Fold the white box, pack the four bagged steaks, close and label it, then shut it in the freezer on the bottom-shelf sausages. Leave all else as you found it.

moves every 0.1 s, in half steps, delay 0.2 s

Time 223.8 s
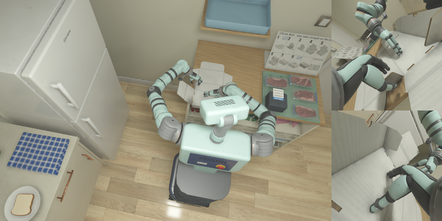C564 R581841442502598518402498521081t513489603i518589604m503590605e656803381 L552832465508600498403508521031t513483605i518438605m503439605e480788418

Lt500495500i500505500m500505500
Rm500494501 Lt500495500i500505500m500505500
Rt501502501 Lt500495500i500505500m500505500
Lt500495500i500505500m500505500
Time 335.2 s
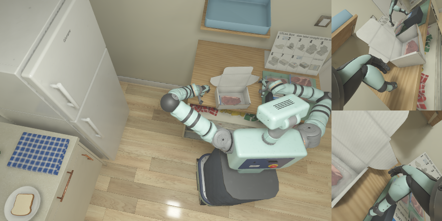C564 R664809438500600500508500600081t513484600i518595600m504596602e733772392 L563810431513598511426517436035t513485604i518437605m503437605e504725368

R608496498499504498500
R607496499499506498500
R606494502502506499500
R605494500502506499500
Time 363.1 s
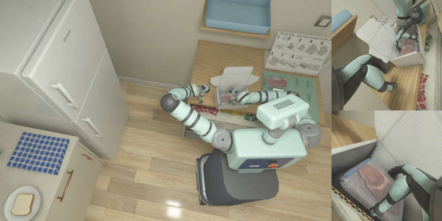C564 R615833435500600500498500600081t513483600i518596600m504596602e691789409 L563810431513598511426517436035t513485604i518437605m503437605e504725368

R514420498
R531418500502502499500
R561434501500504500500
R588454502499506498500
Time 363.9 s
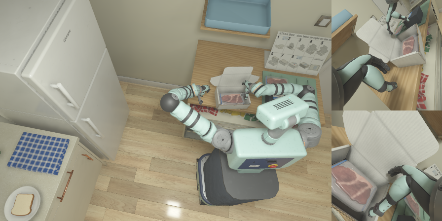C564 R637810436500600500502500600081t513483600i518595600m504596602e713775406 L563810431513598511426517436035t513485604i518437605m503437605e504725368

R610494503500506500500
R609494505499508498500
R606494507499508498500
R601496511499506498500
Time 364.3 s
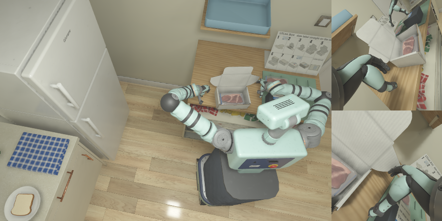C564 R661809437499600500507500600081t513483600i518595600m504596602e734773392 L563810431513598511426517436035t513485604i518437605m503437605e504725368

R591502533502506499500
R581510555502506499500
R575516567500506500500e508518485
R573518574500506500500
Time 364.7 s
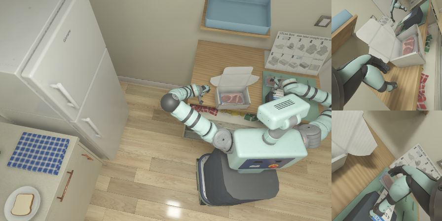C564 R682809444500600500512500599081t513483600i518595600m504596602e744771380 L563810431513598511426517436035t513485604i518437605m503437605e504725368

R571520574502506499500
R567518569502506499500
R556514560502506499500
R542510546
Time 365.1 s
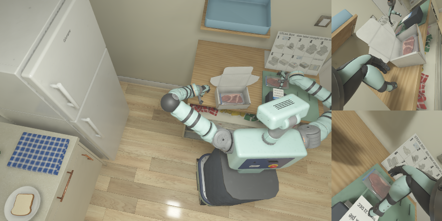C564 R698814460500600499516501599081t513483600i518595600m504596602e743775381 L563810431513598511426517436035t513485604i518437605m503437605e504725368

R522504523
R505500506502502499500
hold
hold
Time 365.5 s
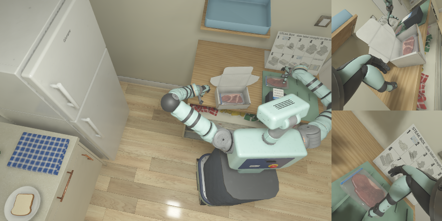C564 R706816469500600499518501598081t513483600i518595600m504596602e741776382 L563810431513598511426517436035t513485604i518437605m503437605e504725368

hold
hold
hold
R496496498
hold
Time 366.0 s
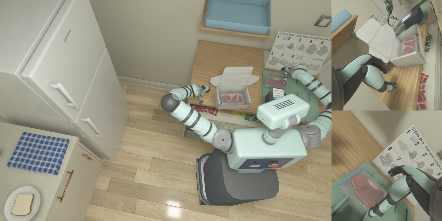C564 R706816469500600500519500598081t513483600i518595600m504596602e741776383 L563810431513598511426517436035t513485604i518437605m503437605e504725368

hold
R500498497
hold
R502510499t500495497i500507496m499507495
R500530500t499493496
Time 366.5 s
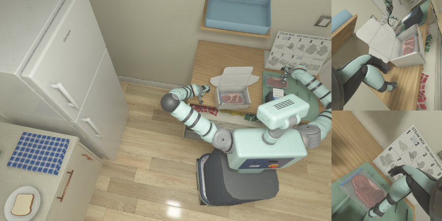C564 R705816469500600500519500598081t513483600i518595600m504596602e741776383 L563810431513598511426517436035t513485604i518437605m503437605e504725368

R498552501
R498568501t500497497m500502498
R499568498t501499499
R500558497
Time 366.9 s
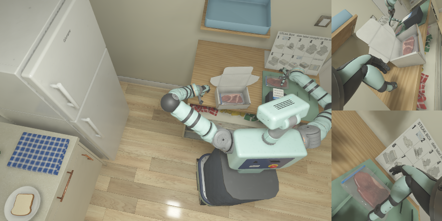C564 R705828470500600499519501598081t512477596i518602597m503603597e740782383 L563810431513598511426517436035t513485604i518437605m503437605e504725368

R500542497
R497526497
R499512498
hold
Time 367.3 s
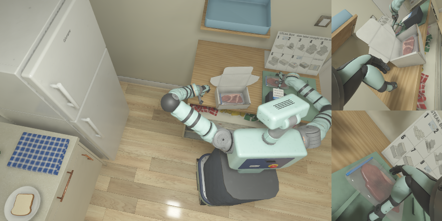C564 R705838470500600499519501598081t513476596i518602596m503603597e738787382 L563810431513598511426517436035t513485604i518437605m503437605e504725368

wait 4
R502496496
hold
hold
hold
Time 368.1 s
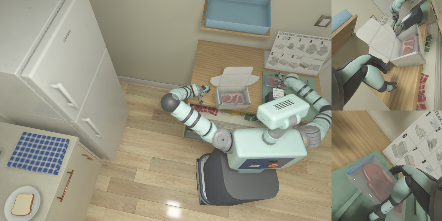C564 R705839469500600500519500598081t513476596i518602596m503603597e738788382 L563810431513598511426517436035t513485604i518437605m503437605e504725368

Rt500505503i499494503m500495503
hold
Ri500495503m500496503
Ri500497502m500496503
Rt500501501i500498502m500496503
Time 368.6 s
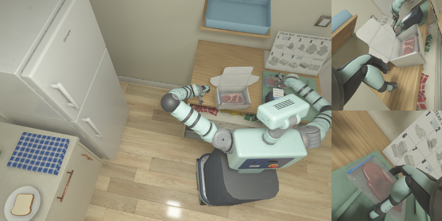C564 R705839469500600500519500598081t513481598i518597599m503598600e738788382 L563810431513598511426517436035t513485604i518437605m503437605e504725368

Rt500502501i500502499m500495503
Rt500502501m500495503
Rt500503502m500495503
Rt500503502m500500499
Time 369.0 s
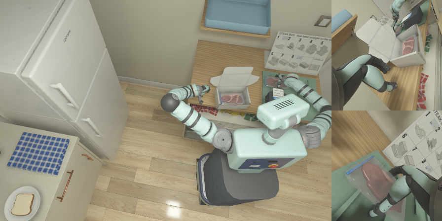C564 R705839469500600500519500598081t513483599i518598599m503594603e738788382 L563810431513598511426517436035t513485604i518437605m503437605e504725368

Rt500503502m500501499
Rt500505502
Rt500508502i500495502m500496502
Rt500517503i500490504m500491502
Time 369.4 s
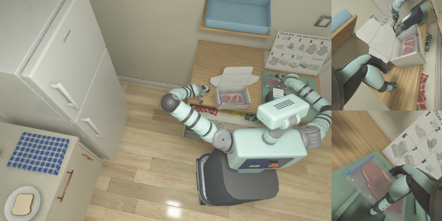C564 R705839469500600500519500598081t513485601i518599598m503593603e738788382 L563810431513598511426517436035t513485604i518437605m503437605e504725368

Rt500524503i499485505m500488502
Rm500488502
hold
Ri500490503m500488502
hold
Rt500520503
hold
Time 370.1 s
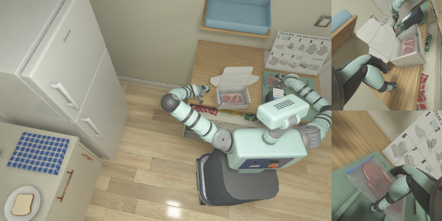C564 R705839469500600500519500598081t513491603i518593601m503592604e738788382 L563810431513598511426517436035t513485604i518437605m503437605e504725368

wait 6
R500488500
R500476500
R500456497
R500436497
R502424499
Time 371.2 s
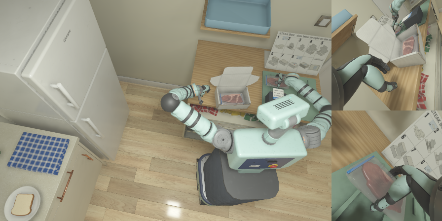C564 R705836470500600499519500598081t513491603i518594601m503593604e739785382 L563810431513598511426517436035t513485604i518437605m503437605e504725368

R500422497
R494426490t498519502i500488504m501486502
R482434479
R460452456500498500500
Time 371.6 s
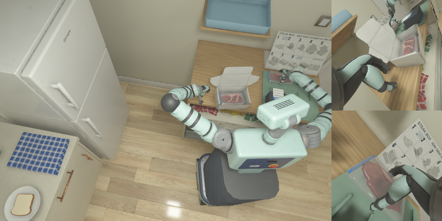C564 R705820469500600500519500598081t514492603i518595600m503594604e741778383 L563810431513598511426517436035t513485604i518437605m503437605e504725368

R437470432500494500500
R428480422500492500500
R426484422498494501500
R427484423498494501500
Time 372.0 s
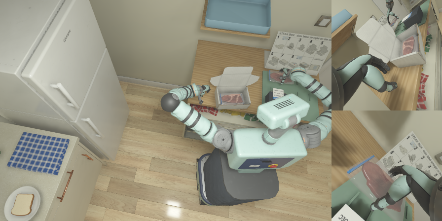C564 R695811458501600501516499599081t513492603i518595600m504594604e743773380 L563810431513598511425517436035t513485604i518437605m503437605e504725368

R426486429498494501500
R417490445498494501500
R405496462497492500500
R397498477497492500500
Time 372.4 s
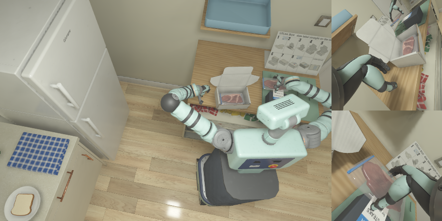C564 R679809442500600501512499599081t513492603i518595600m504594604e741772384 L563810431513598511425517436035t513485604i518437605m503437605e504725368

R392500487498494501500
R392502490500494503500
R393502488500492500500
R396500489500492500500
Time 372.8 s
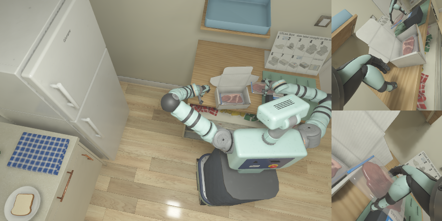C564 R656809438500600500507500600081t513492603i518595600m504594604e725774399 L563810431513598511426517436035t513485604i518437605m503437605e504725368

R397500490501494502500t499518502i499487504e410510545
R398508494501494502500
R400512496501492502500
R414512497500494503500
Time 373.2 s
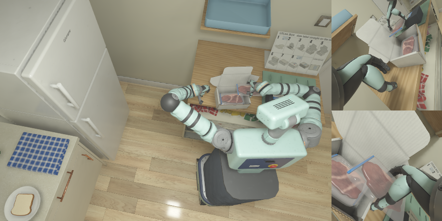C564 R633810436501600500502500600081t513492603i518595600m504594604e704775410 L563810431513598511426517436035t513485604i518437605m503437605e504725368

R436510499500496503500
R467502499
R495498497
hold
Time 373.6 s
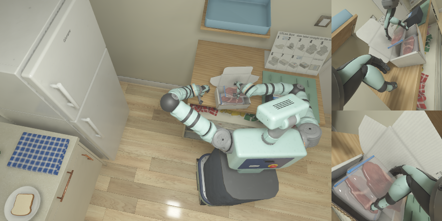C564 R615814436501600499498501600081t513492603i518595600m504594604e690776413 L563810431513598511426517436035t513485604i518437605m503437605e504725368

hold
hold
hold
R500510494
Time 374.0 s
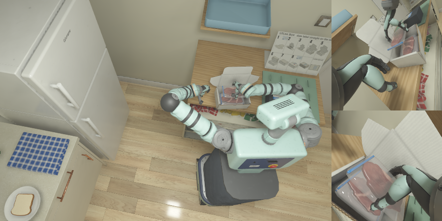C564 R615814436500600500498500600081t513492603i518595600m504594604e691777413 L563810431513598511426517436035t513485604i518437605m503437605e504725368

R502524493
R504540492
R504552492
R503550495
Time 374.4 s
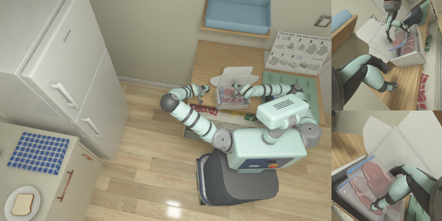C564 R615818435500600500498500600081t513492603i518595600m504594604e691781412 L563810431513598511426517436035t513485604i518437605m503437605e504725368

R502540496t500517502i500486504m500485502
R500528497
R502516499
hold
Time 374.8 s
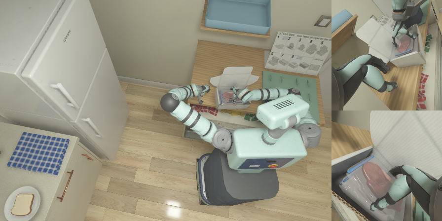C564 R615829434500600500498500600081t513492603i518595600m504594604e691787410 L563810431513598511426517436035t513485604i518437605m503437605e504725368

R503498497
hold
hold
hold
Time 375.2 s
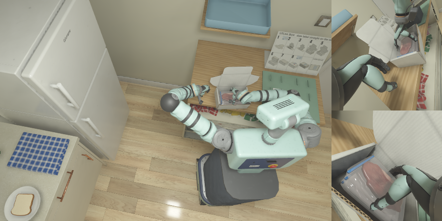C564 R615831434500600500498500600081t514492603i518595600m504594604e691788409 L563810431513598511426517436035t513485604i518437605m503437605e504725368

hold
hold
R503496497
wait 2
Rt498517502
hold
Rt499508501i500493502m500493501
Rt501500500i500500501m500500501
Rt500499500i500501499m500501499
Rt500498500i500501499m500501499
Rt500498500i500501498m500502498
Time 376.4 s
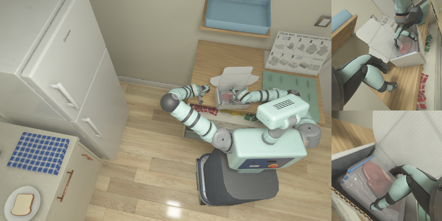C564 R615831434500600500498500600081t514490603i518597600m504595604e691788409 L563810431513598511426517436035t513485604i518437605m503437605e504725368

Rt500499500i500503498m500503498
Rt500494497i500506497m500504497
R502494499t499494496i500504498m500500499
R502478499t499495497i500502499m500498500
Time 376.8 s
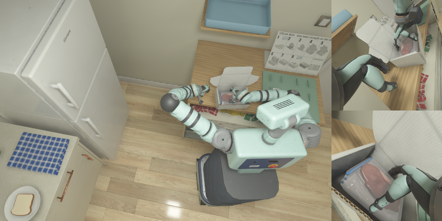C564 R615830434500600500498500600081t514488603i518599597m504598602e691788409 L563810431513598511426517436035t513485604i518437605m503437605e504725368

R503454497i500499501
R505436496500496500500i500497502m500498501
R510426497502490499500t500501500i500496503e511464509
R517426496504482499500t500501500i500495503e524470503
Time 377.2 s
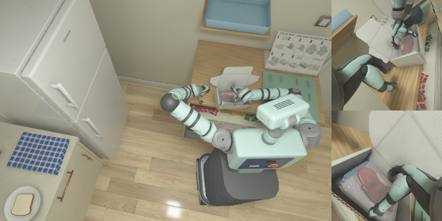C564 R616822434500600500496500600081t513483600i518600597m504596602e692782411 L563810431513598511426517436035t513485604i518437605m503437605e504725368

R525438495504474499500i500496503
R529446494504468499500
R529452494504468499500
R530452495506468498500
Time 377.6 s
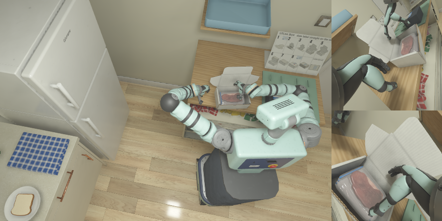C564 R620808434500600503478497597081t513484600i518596601m504596602e700777411 L563810431513598511426517436035t513485604i518437605m503437605e504725368

R530452495506466498500
R526456494504470499500
R522462495503476500500
R516474497502484499500
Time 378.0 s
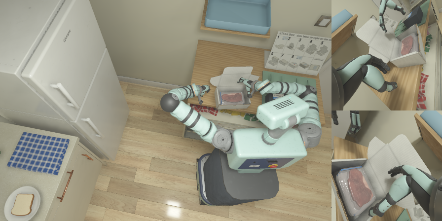C564 R626798433500600508454493589081t513484600i518595601m504596602e709774408 L563810431513598511426517436035t513485604i518437605m503437605e504725368

hold
R502496499500498500500
hold
hold
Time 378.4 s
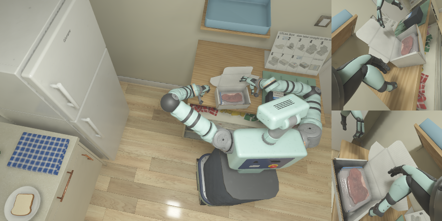C564 R628795433500600509448493585081t513484600i518595601m504596602e712774407 L563810431513598511426517436035t513485604i518437605m503437605e504725368

B496500500
B487499502
B479498503
B481499503
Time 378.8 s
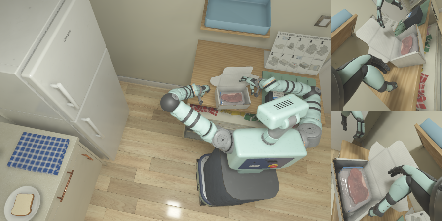C564 R628796432500600508447493585081t513484600i518595601m504596602e712774405 L563811430513599511426517435035t513485604i518437605m503437605e504725365

B490500501
hold
hold
hold
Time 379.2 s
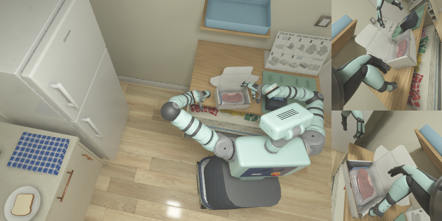C564 R628794423500600510447492584081t513484600i518595601m504596602e712773400 L563809420513598513426518435035t513485604i518437605m503437605e504725359

hold
hold
hold
hold
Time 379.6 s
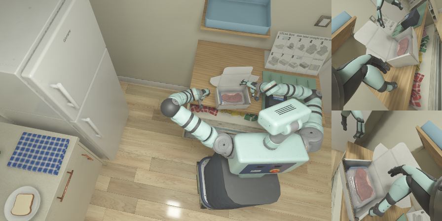C564 R628795426500600508447493585081t513484600i518595601m504596602e712774400 L563810423513598511426517435035t513485604i518437605m503437605e504725359

hold
hold
hold
Rt500500501i500499500
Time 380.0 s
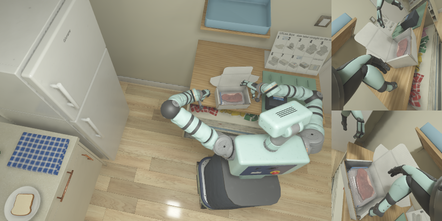C564 R628795426500600509447493585081t513484600i518595601m504596602e712774400 L563810423513598511426517435035t513485604i518437605m503437605e504725360

Rt500502502i500497502m500498501
Rt500505503i500495502m500496502
Rt500506503i500495503m500495503
Rm500496503
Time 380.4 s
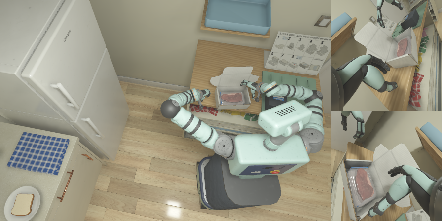C564 R628795425500600509447493585081t513485601i518593602m504594603e712774400 L563810423513598512426517435035t513485604i518437605m503437605e504725359

hold
hold
Rm500499500
R505496496500498500500t500503501i500497501m500496500 L503494497t500504500i500496500m500496500
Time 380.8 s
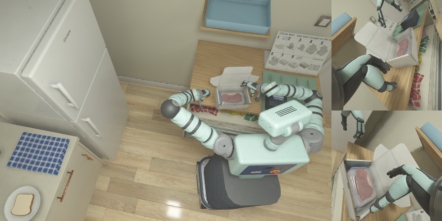C564 R628795426500600509447493585081t512489603i518589604m504590606e712774400 L563810423513598511426517435035t513485604i518437605m503437605e504725360

R513496500502490499500t500509501i500491501m500490499 L508488501501506502500t500507500i500492500m500493500
R523496502502482499500t500511501i500489501m500488500 L515482503501510504500i500493500
R532494504502474499500t500512501i500488500m500489500 L521476506501514507500
R539494506502470496500t500511500i500490500m500489500 L525472508502518509500
R542494506502466496500t500506501i500497501m500497500 L528470508504518507500e514490514
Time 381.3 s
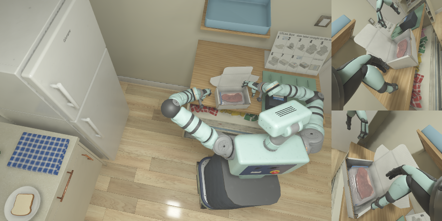C564 R631795426500600509439493579069t513498605i518579606m504580605e718776397 L565808424512599511422516439048t513491604i518430605m503431605e506722361

R541494508502466496500t500501500i500498500m500499500 L528470508504518507500
R541494508502466496500t500503500i500497500m500497500 L526470509502518509500
R541494508503466497500t500508499i500494499 L526470509502520509500
R541494508503464497500t500499500i500501500m500498500 L526470509502520509500e516494515
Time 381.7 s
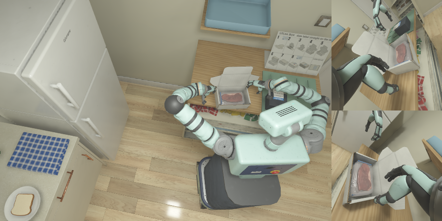C564 R640794429501599511421494560056t513505605i518573606m504575605e726778391 L570802426507599512414512451049t513492604i518430605m503430605e510719364

R541494508503464495500t500499500i500499500m500499500 L525470508504520507500e511502517
R539494506503466495500t500498500i500501500 L523472509504518507500e509504516
R533494508502468496500 L522474510504518507500e511506519
R518496519503468495500 L518482521504524507500e513512528
